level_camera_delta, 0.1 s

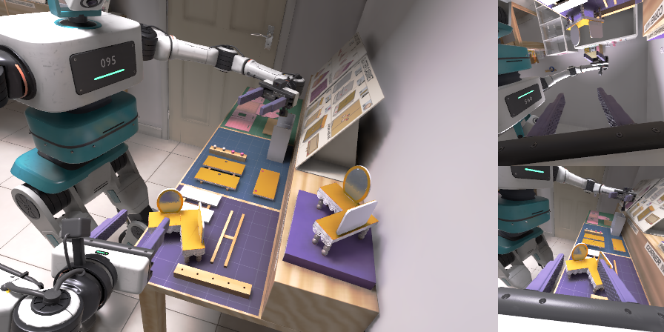R -137 446 388, 10 36 93, 99 0 -11, 73. L 65 356 789, -60 0 -80, 80 0 -60, 70. Base. Camera 1441, 9 59 80, 99 -15 0

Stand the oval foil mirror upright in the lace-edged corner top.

done
